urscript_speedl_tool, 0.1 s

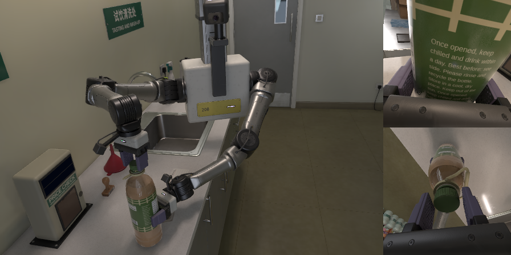R -207 468 760, 0 100 0, -84 0 55, 48. L -207 669 760, -68 0 -74, -74 0 68, 88. Base. Camera 777, -3 43 90, 100 8 0

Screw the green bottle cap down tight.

speedl(in_tool([0.002, -0.004, -0.001, -0.01, -0.01, -1.22]), a=5) # right
rq_move(125) # right
speedl(in_tool([0.000, 0.000, 0.000, 0.00, 0.00, 0.00]), a=5) # left
rq_move(25) # left
set_base([0.000, 0.000, 0.00])
